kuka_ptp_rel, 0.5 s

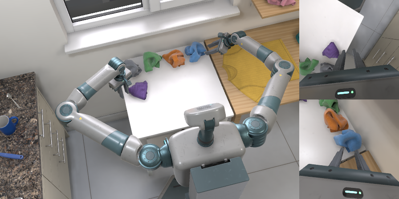R joints 78 47 -85 71 -75 47 -44, 816 -291 853, 44 50 -75, 83 -54 13, 46. L joints 105 53 -98 111 100 -91 93, 557 294 970, 0 0 -100, -57 82 0, 30. Torso joints 637. Base. Camera -485 254 2536, 52 -5 -85, -22 -97 -8

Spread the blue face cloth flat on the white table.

R: PTP_REL {A1 -0.47, A2 0.32, A3 0.25, A4 -0.66, A5 0.96, A6 0.11, A7 3.55}
